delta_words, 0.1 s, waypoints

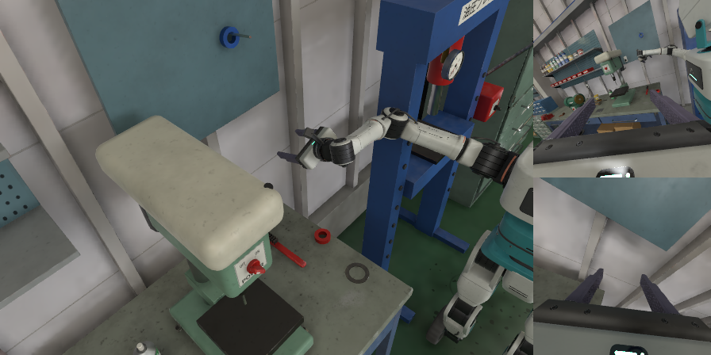R -3 834 1026, -54 43 73, 65 -34 68, 87. L 790 771 289, -91 7 40, 40 23 89, 128. Camera 2107, -7 69 72, 100 10 0

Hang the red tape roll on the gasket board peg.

R right 19 down 80 near 10 tipnear 11 cw 7 tipright 2 L right 0
